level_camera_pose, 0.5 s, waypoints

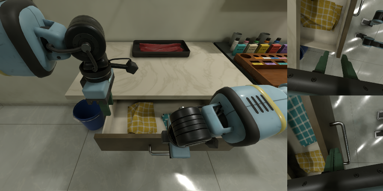R 99 437 196, 1 96 26, -1 26 -96, 0. L -111 300 250, 0 100 0, 0 0 -100, 34. Base. Head 0 45. Camera 1199, 0 71 71, 100 0 0
R525609299501596526499526404000 L472575313500600500500500400034 B500500500 E500500

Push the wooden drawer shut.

R525610315501591542499542409005
